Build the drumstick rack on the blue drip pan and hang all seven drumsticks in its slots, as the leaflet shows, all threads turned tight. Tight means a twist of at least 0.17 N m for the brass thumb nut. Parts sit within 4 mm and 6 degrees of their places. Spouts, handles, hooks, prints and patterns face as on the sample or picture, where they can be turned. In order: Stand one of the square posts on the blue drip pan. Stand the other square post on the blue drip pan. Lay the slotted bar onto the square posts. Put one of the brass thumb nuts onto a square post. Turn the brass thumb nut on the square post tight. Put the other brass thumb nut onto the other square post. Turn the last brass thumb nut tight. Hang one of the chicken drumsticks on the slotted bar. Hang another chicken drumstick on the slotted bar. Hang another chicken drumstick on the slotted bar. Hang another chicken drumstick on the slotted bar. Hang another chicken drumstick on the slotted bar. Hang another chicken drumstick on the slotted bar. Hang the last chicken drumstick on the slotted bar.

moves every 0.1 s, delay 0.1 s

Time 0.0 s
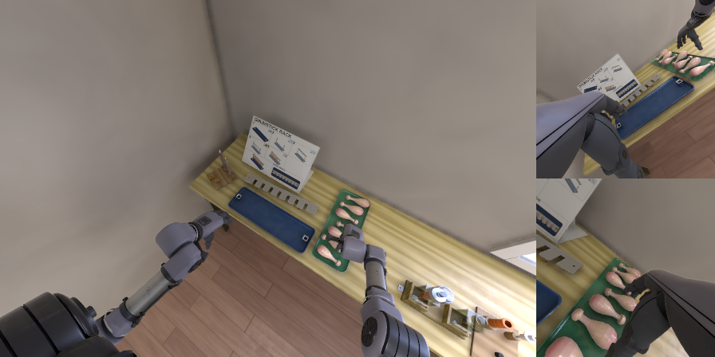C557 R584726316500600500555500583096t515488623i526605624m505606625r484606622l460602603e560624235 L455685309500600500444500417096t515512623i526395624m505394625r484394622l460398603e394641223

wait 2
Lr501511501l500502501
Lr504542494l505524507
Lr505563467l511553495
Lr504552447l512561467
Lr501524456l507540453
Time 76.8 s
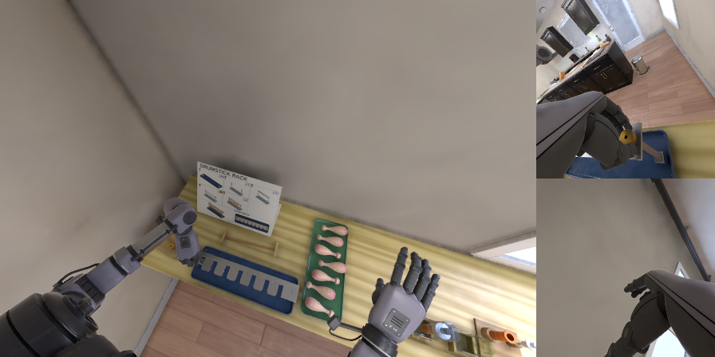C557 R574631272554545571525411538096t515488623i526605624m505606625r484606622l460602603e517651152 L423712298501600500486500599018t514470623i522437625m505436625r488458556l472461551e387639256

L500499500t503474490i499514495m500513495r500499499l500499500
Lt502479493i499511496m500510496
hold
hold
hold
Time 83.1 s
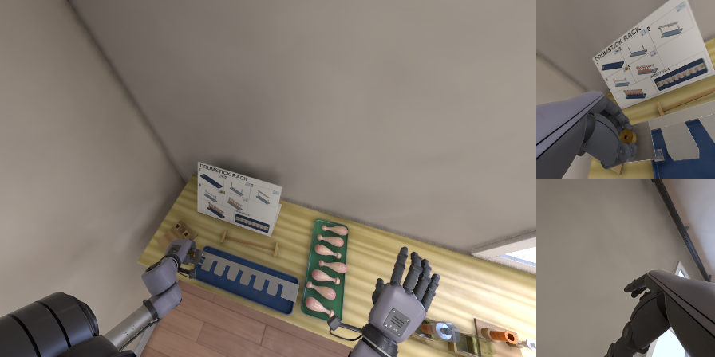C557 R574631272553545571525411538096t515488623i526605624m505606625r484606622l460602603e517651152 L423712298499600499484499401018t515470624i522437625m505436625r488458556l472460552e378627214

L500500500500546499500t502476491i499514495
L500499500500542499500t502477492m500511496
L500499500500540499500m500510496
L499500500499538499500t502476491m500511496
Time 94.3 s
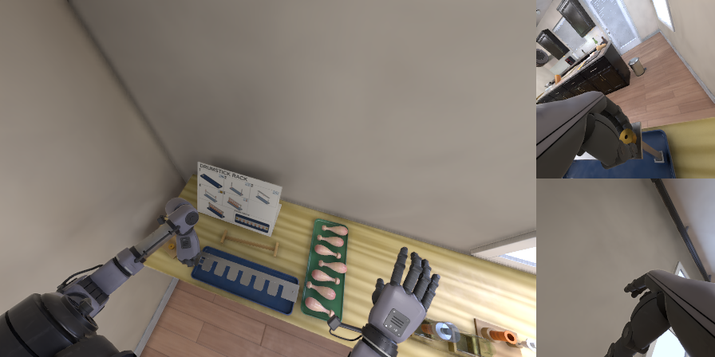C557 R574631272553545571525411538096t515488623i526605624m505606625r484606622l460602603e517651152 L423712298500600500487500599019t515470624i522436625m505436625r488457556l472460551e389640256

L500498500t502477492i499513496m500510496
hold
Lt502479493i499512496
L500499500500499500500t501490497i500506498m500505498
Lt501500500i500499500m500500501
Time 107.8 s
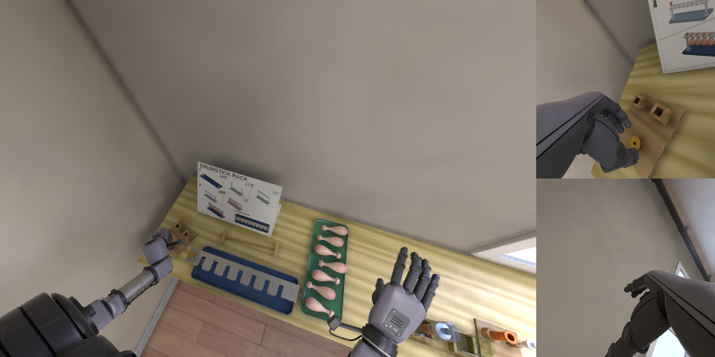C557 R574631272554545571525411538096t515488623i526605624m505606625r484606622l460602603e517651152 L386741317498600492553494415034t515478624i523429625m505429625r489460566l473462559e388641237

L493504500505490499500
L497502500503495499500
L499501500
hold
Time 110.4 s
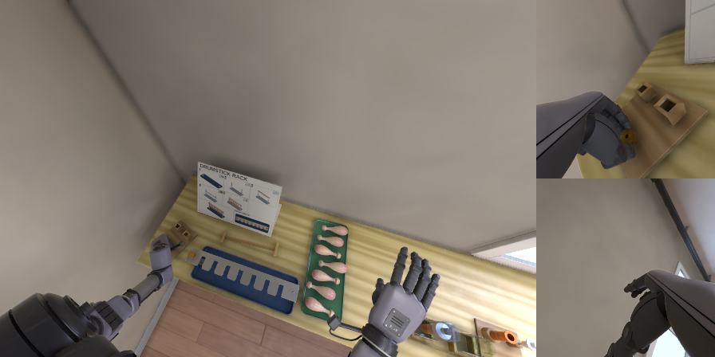C557 R574631272553545571525411538096t515488623i526605624m505606625r484606622l460602603e517651152 L382754317500600500567501425019t515470624i522434625m505437625r489460563l473462556e399647242

L501473500r500500497l500500498
L509463500501497501500t502482494l500499498
L520457501501493502500
L532455502501490501500r500499498l500499498
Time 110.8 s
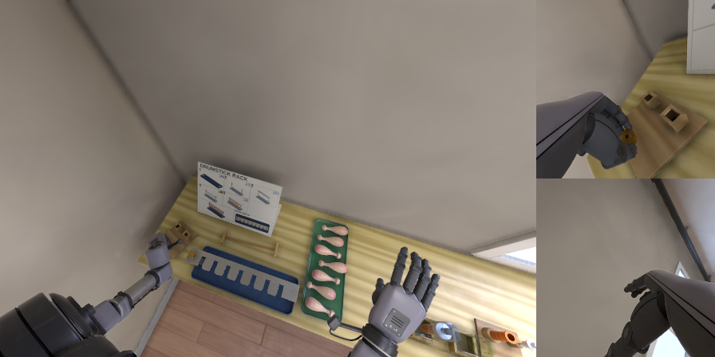C557 R574631272553545571525411538096t515488623i526605624m505606625r484606622l460602603e517651152 L384743317499600501568502427019t515470624i522435626m505437625r489460559l473462554e391643236

L539457503500488500500
L543457503500486499500
L544457504500485499500r500499499l500499499
L543458504500485499500
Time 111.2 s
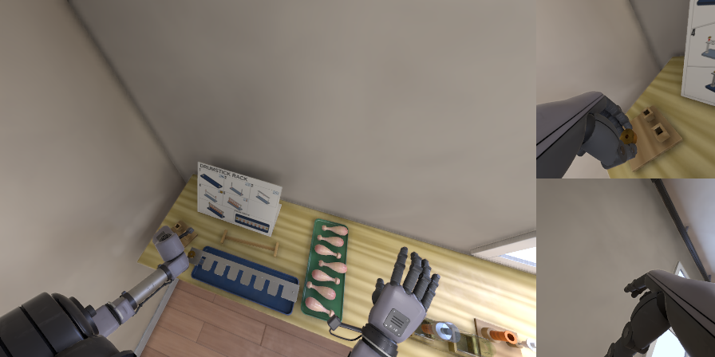C557 R574631272554545571525411538096t515488623i526605624m505606625r484606622l460602603e517651152 L399724317498600502580502440019t515470624i522435626m505437625r488459557l473461552e391643232

L543459504500486499500
L541460504500486498500
L536465503500488498500
L528473503499490500500
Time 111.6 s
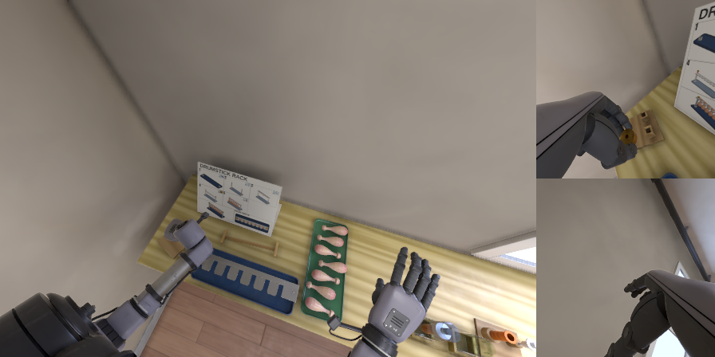C557 R574631272554545571525411538096t515488623i526605624m505606625r484606622l460602603e517651152 L418705319500600502591501458019t515470624i522435626m505437625r488458556l472460551e404649234

L521481502498491501500
L511490502498495501500
hold
L500500500
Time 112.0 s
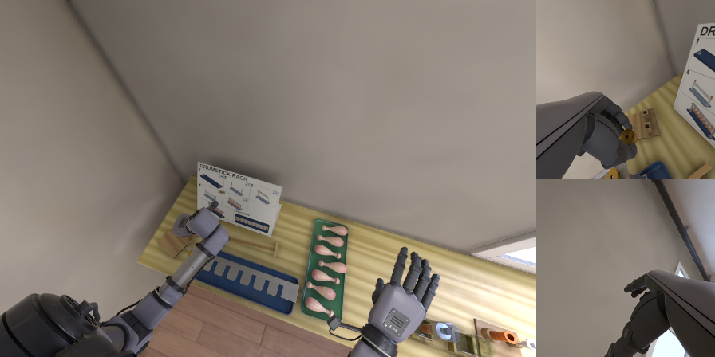C557 R574631272554545571525411538096t515488623i526605624m505606625r484606622l460602603e517651152 L427697319500600500595500470019t515470624i522435626m505437625r488458556l472460551e416653238

hold
hold
B498494493
B495483482
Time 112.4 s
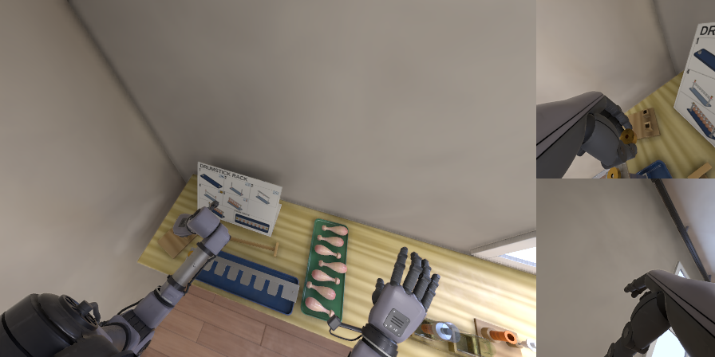C557 R574631271554545571525411538096t515488623i526605624m505606625r484606622l460602603e517651152 L427697319499600500595501470019t515470624i522435626m505437625r488458556l472460551e416653238

B492471469
B488461457
B485453448
B482447441
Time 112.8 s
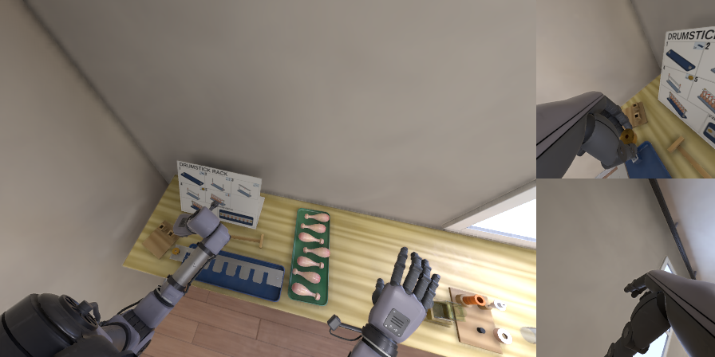C557 R577633267554545571525411538096t515488623i526605624m505606625r484606622l460602603e519652151 L431698317500600500595500469019t515470624i522435626m505437625r488458556l472460551e417655236

B480441434
B479440433
B479440433
B480442435
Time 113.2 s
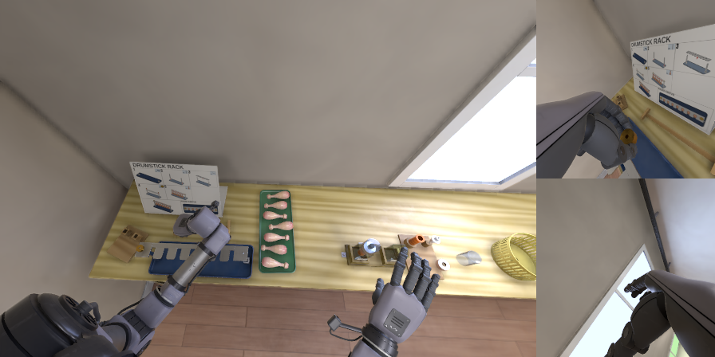C557 R581629268554545571525411538096t515488623i526605624m505606625r484606622l460602603e523649152 L435695317499600500595501469019t515470624i522435626m505437625r488458556l472460551e420652237

B482447441
B485455449
B488462457
B492473469
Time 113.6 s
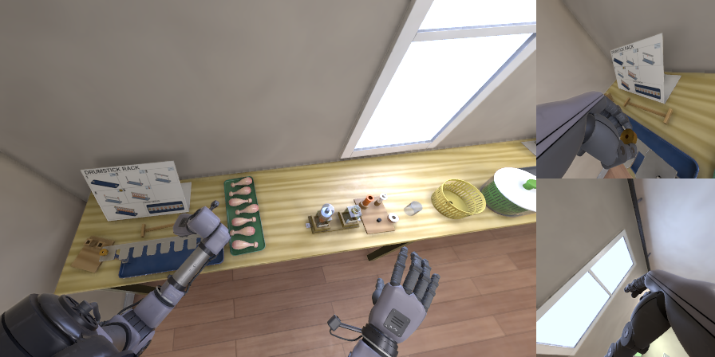C557 R576631267554545571525411538096t515488623i526605624m505606625r484606622l460602603e518650150 L429696316499600500595501469019t515470624i522435626m505437625r488458556l472460551e416653235

B495484482
hold
hold
hold
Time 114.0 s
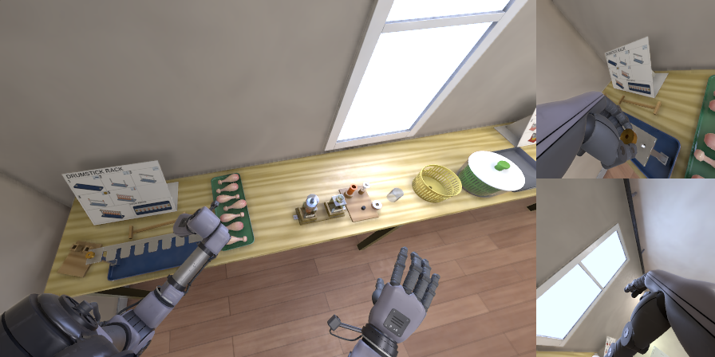C558 R574626267553545572525411538096t515488623i526605624m505606625r484606622l460602603e518646147 L427692314499600500595501470019t515470624i522435626m505437625r488458556l472460551e417649233

hold
hold
hold
L500508500
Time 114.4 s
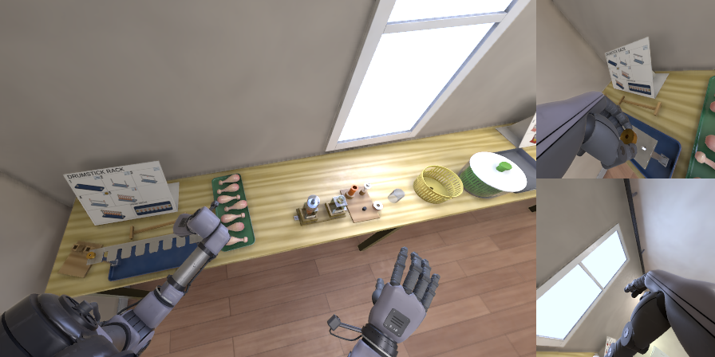C557 R572630269554545571525411538096t515488623i526605624m505606625r484606622l460602603e515649150 L425695318499600500595501469019t515470624i522435626m505437625r488458556l472460551e414652236

L501516499
L501516499
L501513500500500499500
L500508500
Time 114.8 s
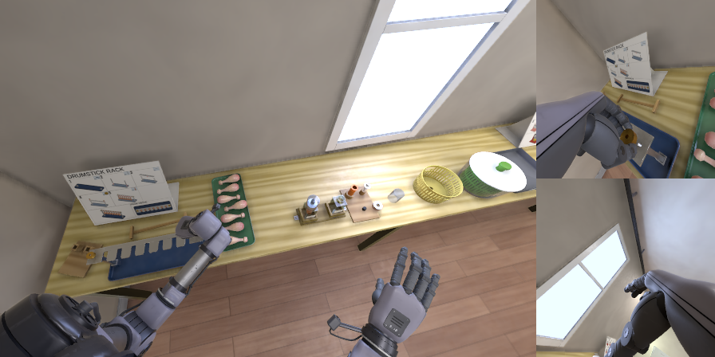C557 R572630269554545571525411538096t515488623i526605624m505606625r484606622l460602603e515649150 L426701318500600500595500469019t515470624i522435626m505437625r488458556l472460551e415652236

L500503500
L500501500
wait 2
L500501500
L499503500501500501500t502483495i499512496r500499499
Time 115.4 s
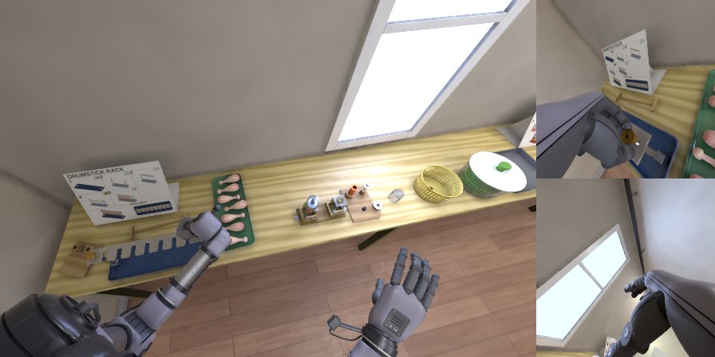C557 R572630269554545571525411538096t515488623i526605624m505606625r484606622l460602603e515649150 L426703318500600500595500469019t515470624i522435626m505437625r488458556l472460551e415652235

L498505499
L498505498
L499505499501500500500
L499505500
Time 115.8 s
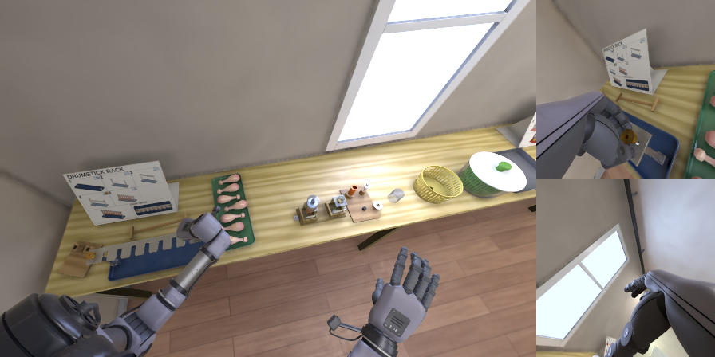C557 R572630269554545571525411538096t515488623i526605624m505606625r484606622l460602603e515649150 L425705317499600501595501469019t515471624i522436625m505438625r488457556l472460551e415652235

L499506500
L499506500501500501500
L500505500
L500505499
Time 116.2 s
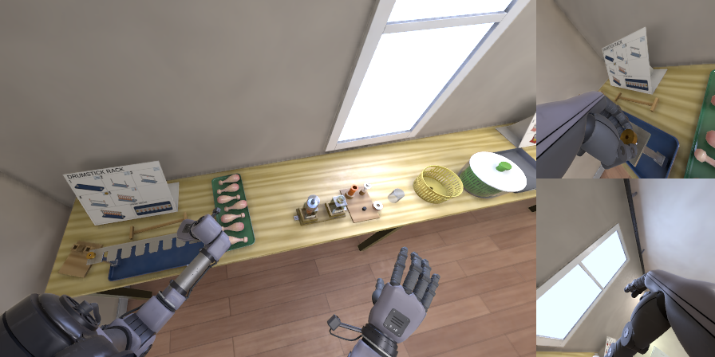C557 R572630269554545571525411538096t515488623i526605624m505606625r484606622l460602603e515649150 L425707317499600502595502469019t515471624i522436625m505438625r488457556l472460551e416652234

L499505500
L500506500
L500504501
hold
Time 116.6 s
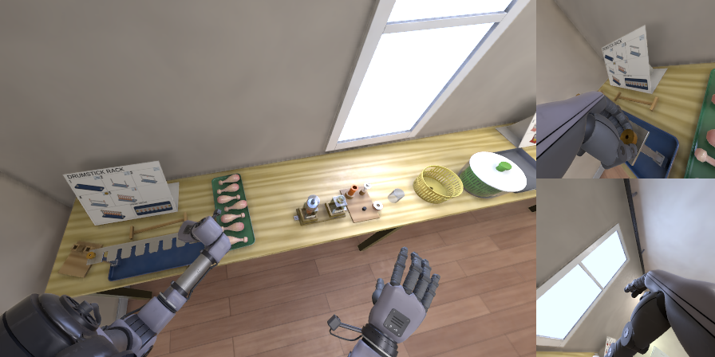C557 R572630269554545571525411538096t515488623i526605624m505606625r484606622l460602603e515649150 L424710317499600503595502469019t515471624i522436625m505438625r488457556l472460551e416652234

L500500500
hold
hold
L500500500500501500500t502479493i499513495m500509496
L500500501498506499500t504468487i499518493m500514493
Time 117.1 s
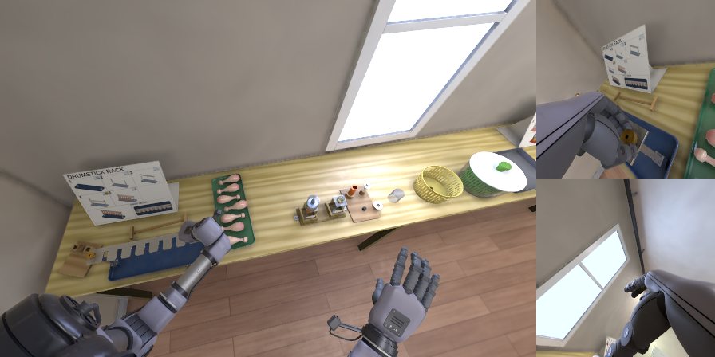C557 R572630269554545571525411538096t515488623i526605624m505606625r484606622l460602603e515649150 L424710317499600503595502469019t515471624i522436625m505438625r488457556l472460551e416652234

L499499501497514499500t504467486i498519493m500515493
L498499501498528499500t504466485i498520492m500515493
L499500500499542500500
L499499500500549500500
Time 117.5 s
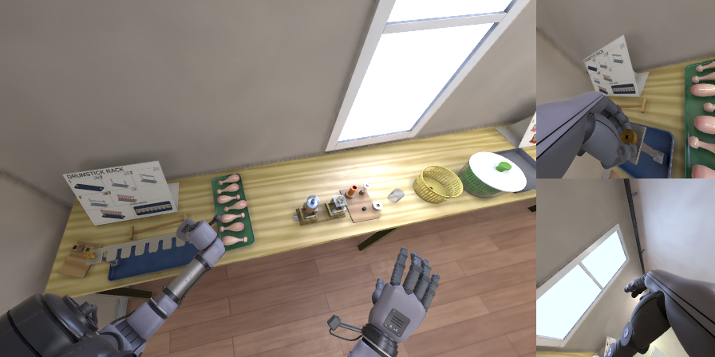C557 R572630269554545571525411538096t515488623i526605624m505606625r484606622l460602603e515649150 L424710318500600499580500441018t515470624i522436625m505438624r488457556l472460551e411651231

L500499500501550499500t505468487i498519493m500514494
L500499500501550499500t505469487i499518493m500513494
L500499500500550499500t504471489i499517494m500513495
L500499500500550499500t504473490m500512495
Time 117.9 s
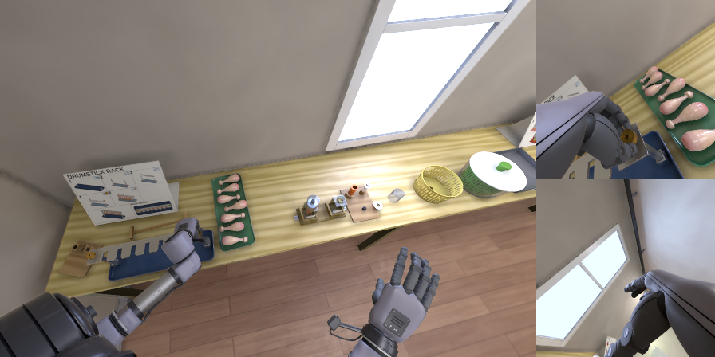C558 R572630269554545571525411538096t515488623i526605624m505606625r484606622l460602603e515649150 L424710317499600500518500402018t515470624i522436625m505438625r488457556l472460551e392642224

L499499500500551499500i499516494m500511495
L499499500500549499500t503475491i499515495m500510496
L500499500500545499500t503476491
L500499500500543499500t502476492i499514495m500509496
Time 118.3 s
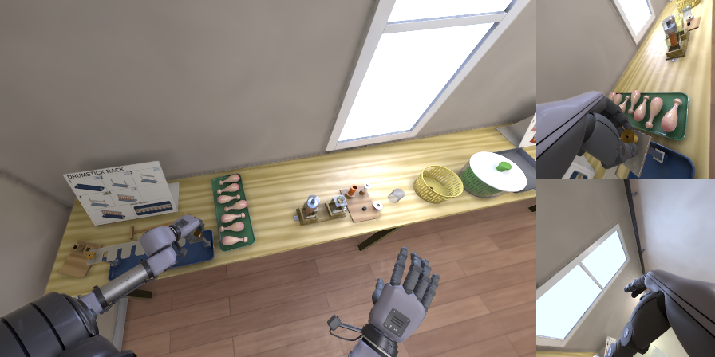C557 R572630269554545571525411538096t515488623i526605624m505606625r484606622l460602603e515649150 L424710317499600500447499415019t515471624i522436625m505438625r488457556l472460551e373629233

L499500500500540500500
L499500500499539500500
L499500500499540500500
L499499500499542500500t503474491i499515495m500510496
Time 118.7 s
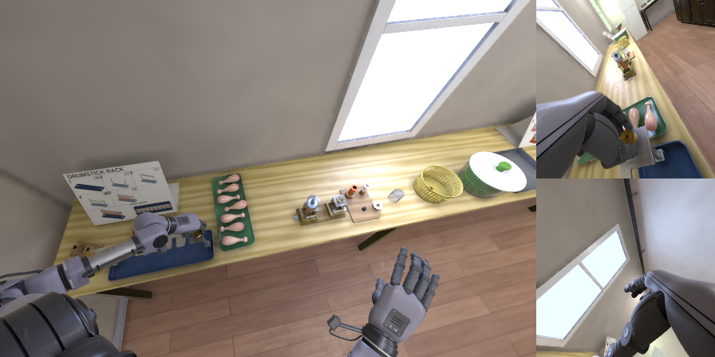C557 R572630269554545571525411538096t515488623i526605624m505606625r484606622l460602603e515649150 L424710317499600501408499461019t515471624i522436625m505438625r488457556l472460551e365618250

L500499500499545499500t503473490i499516495
L500499500499549499500t503472489m500511495
L501499500499550500500
L501499500499550500500t503474490
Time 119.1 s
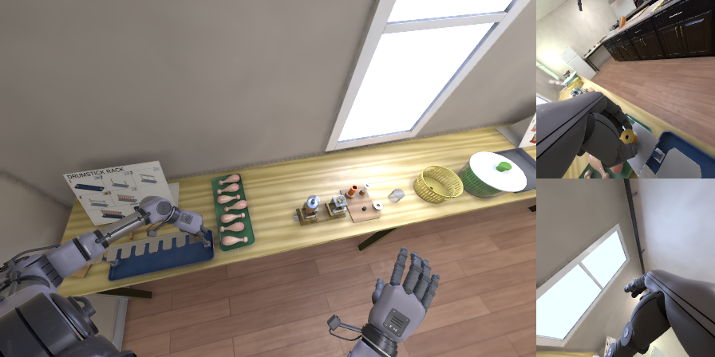C557 R572630269554545571525411538096t515488623i526605624m505606625r484606622l460602603e515649150 L424710317500600501404499529018t515470624i522436625m505438625r488457556l472460551e370620263

L500499501499550500500
L500499501499550501500t503475491i499516494m500510495
L500499500499545501500
L500499500499537501500t502476492i499515495m500510496
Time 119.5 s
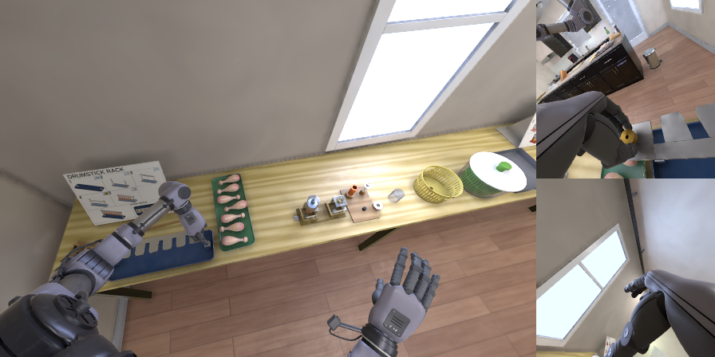C557 R572630269554545571525411538096t515488623i526605624m505606625r484606622l460602603e514649150 L424710317501600501449500586018t515470624i522436625m505438625r488457556l472460551e387634269

L500498501499525501500
hold
hold
L500499500500500501500
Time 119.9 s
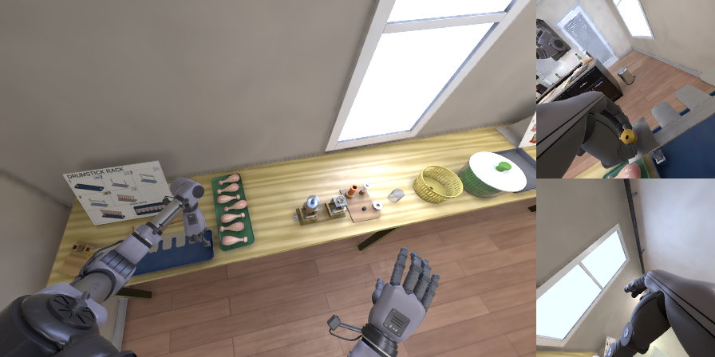C557 R572630269554545571525411538096t515488623i526605624m505606625r484606622l460602603e515649150 L424710317500600500476500597019t515471624i522436625m505438625r488457556l472460551e398640270

L500499500t503477492i499514495m500509496
Lt503479493i499513496
Lt501490497i500506498m500504498
L499499500500499500500t499500500i500501500m500501500
L499499500500496500500t500501500i500499500m500499500
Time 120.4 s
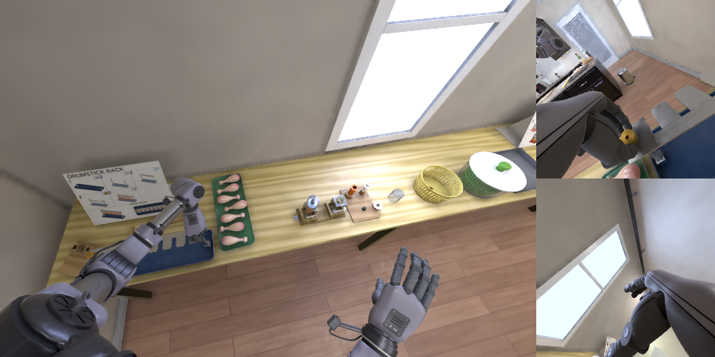C557 R572630269554545571525411538096t515488623i526605624m505606625r484606622l460602603e515649150 L424710317500600500476500597020t515471624i522435625m505438625r488457556l472460551e398640270

L500499501500493500500
L500500500500484500500t501500500i500499500m500499500
L500500500500471500500t500501500i500499500m500499500
L498500500500459500500t500505500i501495500m500494500r500501501l500500501
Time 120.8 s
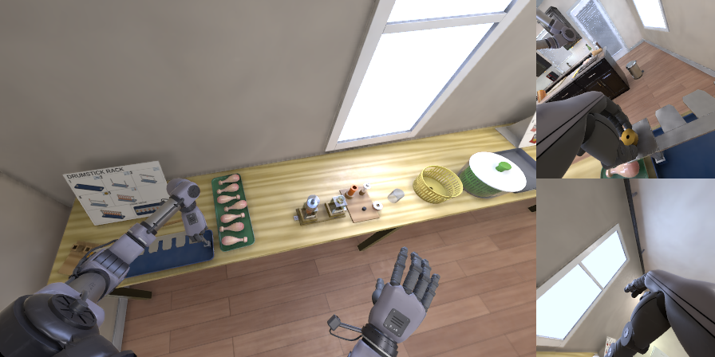C557 R572630269554545571525411538096t515488623i526605624m505606625r484606622l460602603e515649150 L424710317500600500457500590023t515473625i522434625m505436625r488457556l472460551e394638270

L499500500500452500500t500505500m500494500r500502505l500501504
L500500499500447500500t500503500r500503506l501502505
L500500499501446499500i500499500r500502507l500502506
L500500500501448499500t500499500i500501500r500501505
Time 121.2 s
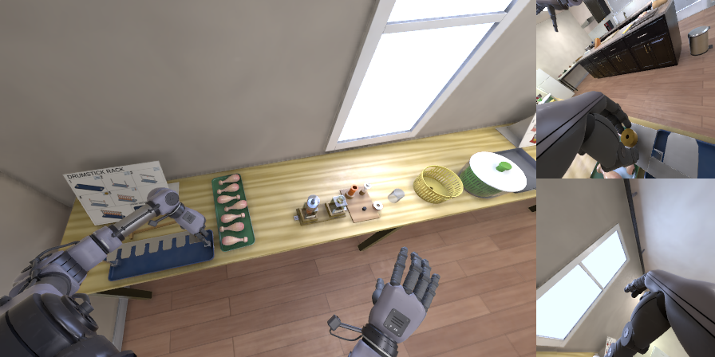C557 R572630269554545571525411538096t515488623i526605624m505606625r484606622l460602603e515649150 L424710317498600500408499539033t515477625i523429625m505430626r489459561l473462556e377626266

L499501500500450500500r500500504l500500503
L500501499501452500500
L500500499501457499500
L501499499501459499500r500500501
